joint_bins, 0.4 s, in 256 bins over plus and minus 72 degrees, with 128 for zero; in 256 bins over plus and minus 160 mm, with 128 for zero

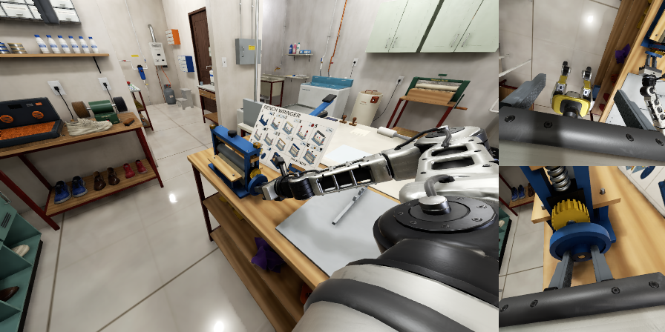R joints 50 88 -87 118 -2 -32 93, 450 -404 65, 81 -4 -58, -5 -100 0, 29. L joints 151 -5 -127 43 -22 113 -138, 400 15 532, 0 0 -100, 0 -100 0, 110. Torso joints 465. Base. Head -40 34. Camera 105 -56 497, 63 -53 -56, -64 -77 0

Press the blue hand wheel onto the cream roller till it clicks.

126 131 128 132 126 127 130 44 129 129 128 130 128 127 129 255 128 128 128 128 128 128
